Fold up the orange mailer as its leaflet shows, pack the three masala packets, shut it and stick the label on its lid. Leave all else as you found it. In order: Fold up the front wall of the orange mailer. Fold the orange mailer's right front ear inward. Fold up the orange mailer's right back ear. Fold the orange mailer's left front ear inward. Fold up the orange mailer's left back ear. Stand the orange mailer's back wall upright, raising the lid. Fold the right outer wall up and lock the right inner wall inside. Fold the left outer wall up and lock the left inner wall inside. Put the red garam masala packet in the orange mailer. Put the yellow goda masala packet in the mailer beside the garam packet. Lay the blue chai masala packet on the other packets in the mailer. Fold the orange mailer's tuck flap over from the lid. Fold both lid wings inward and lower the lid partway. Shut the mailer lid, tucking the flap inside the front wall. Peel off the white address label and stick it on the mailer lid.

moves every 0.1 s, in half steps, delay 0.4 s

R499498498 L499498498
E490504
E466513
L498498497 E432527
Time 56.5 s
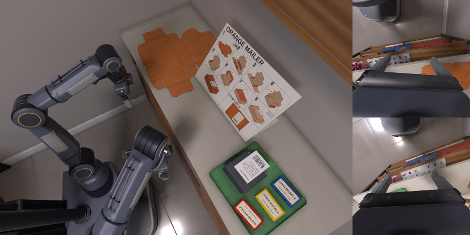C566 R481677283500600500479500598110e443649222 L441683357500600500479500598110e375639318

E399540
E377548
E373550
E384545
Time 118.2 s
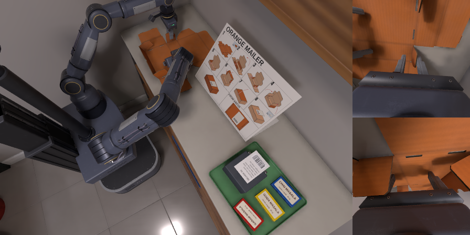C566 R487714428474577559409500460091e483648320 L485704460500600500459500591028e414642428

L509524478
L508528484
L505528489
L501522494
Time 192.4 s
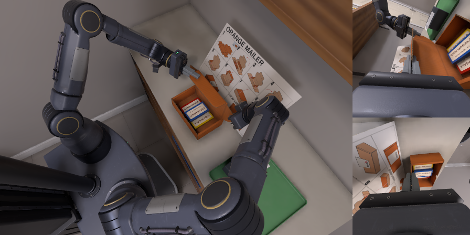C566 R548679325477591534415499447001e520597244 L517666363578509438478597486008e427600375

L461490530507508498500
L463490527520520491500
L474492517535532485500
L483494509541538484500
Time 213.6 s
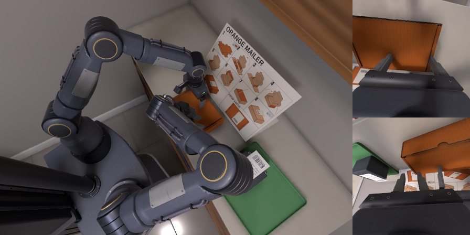C566 R524686321560580499484513598031e523605259 L513700359500600500447500585100e450596348

R575494457499550524500e521526481 L498482496
R572492455500550526500e519528482 L495462496497500498486
R568492457501550524500e519530489 L490448503494500495500
R564494459504550524500e521534493 L487450507491500495467
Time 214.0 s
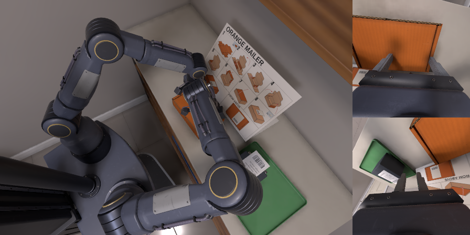C566 R542684312539588473517522596028e527609252 L513700359500600501447500585100e450596347

R565496460504550524500e521540499 L484454510489500494500
R566496458503550525500e516540512 L484458510486500492460
R564494461503550525500e510540529 L483460512486500492462
R560498463504548524500 L483460512486500492460
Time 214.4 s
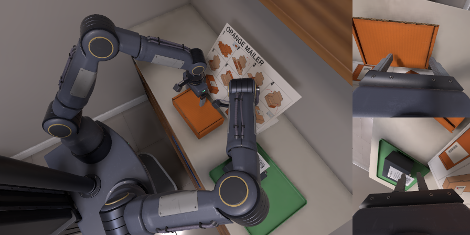C566 R558682303509593465547527584028e531615249 L513692359502600497447503585100e444592349

R551512464504544521500 L483462509488500493472
R531526468502534514500 L487470507491500493500
R503538477501516506500
R488532486 L496496499
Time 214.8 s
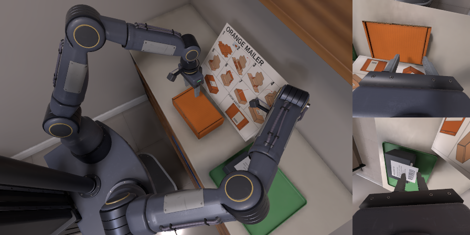C566 R572681294478593470569537563028e534624253 L510683362508599488447514584049e436588354

hold
hold
hold
R497498500
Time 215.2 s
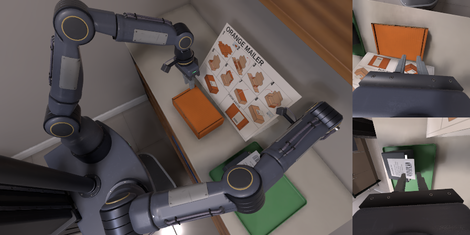C566 R577688288464590477576543549028e537631253 L508678363512598483448521583028e432587355

hold
R494498501 L497500500
hold
hold
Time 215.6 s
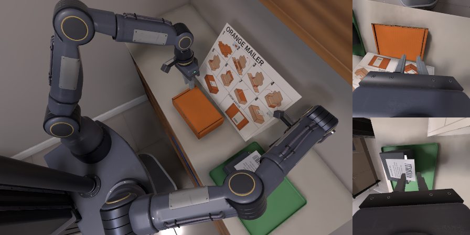C566 R577689288464591477576542550028e537631252 L508679363511598483448521583028e432587355

hold
R497510498
R495524496
R489530494
R488528493
R486522492 L497498500
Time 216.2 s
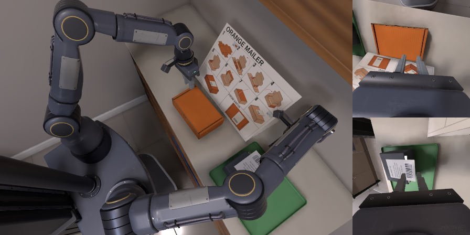C566 R577690288465591477576542550028e537631252 L508679363511598483448521583028e432587356

R485514493
R486500492
R486488492
R488480493
